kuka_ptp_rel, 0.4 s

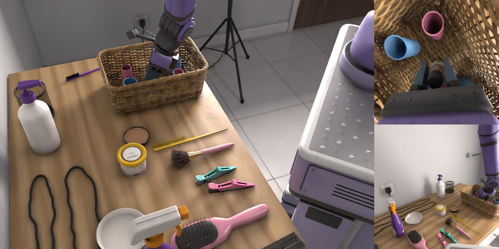R joints -32 56 -24 116 125 25 57, 815 64 55, 38 16 -91, 37 -93 0, 31. Camera 338 815 723, 31 -64 -70, -90 -43 0

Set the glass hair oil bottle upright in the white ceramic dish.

PTP_REL {A1 0.75, A2 -3.61, A3 1.18, A4 1.10, A5 -3.24, A6 -2.36, A7 1.93}
GRIP(0.2)
